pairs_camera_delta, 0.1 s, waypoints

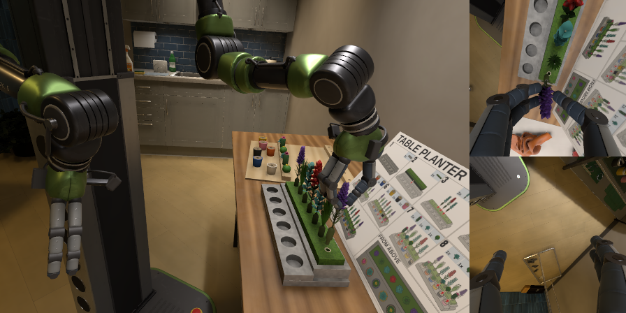R -302 153 441, -15 99 5, 63 14 -76, 126, tips 0 -75 146, 12 74 147, -12 74 147. L 213 82 507, -10 92 38, 97 1 24, 16, tips 0 16 146, 12 -17 146, -12 -16 146. Base. Camera 453, 6 -92 -40

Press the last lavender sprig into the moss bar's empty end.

R: position x=+0 y=+0 z=+0 rotation rx=+0.0 ry=+0.3 rz=-0.1 index index_x=+0 index_y=+0 index_z=+0 middle middle_x=+0 middle_y=+0 middle_z=+0 | L: position x=+0 y=+0 z=+0 grip=-15 thumb thumb_x=+0 thumb_y=-15 thumb_z=-5 index index_x=+0 index_y=+11 index_z=-4 middle middle_x=+0 middle_y=+16 middle_z=-6 | base forward=+0 left=+0 turn_left=+0.0
